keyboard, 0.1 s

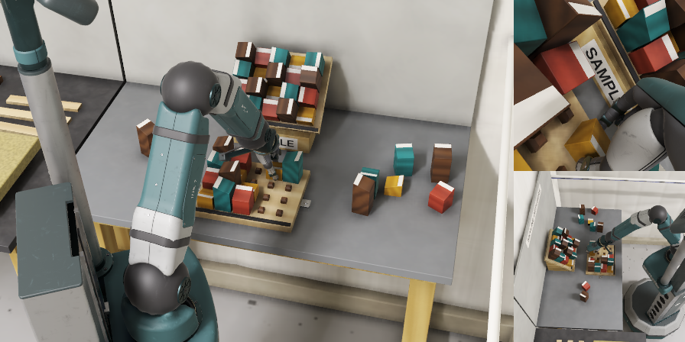R -10 1231 1396, 23 97 -2, 9 -1 100, 20, tips 14 22 124, 15 70 125, 7 45 63. Base. Camera 1270, -3 66 75, 100 4 0

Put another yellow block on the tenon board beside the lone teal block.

> x15
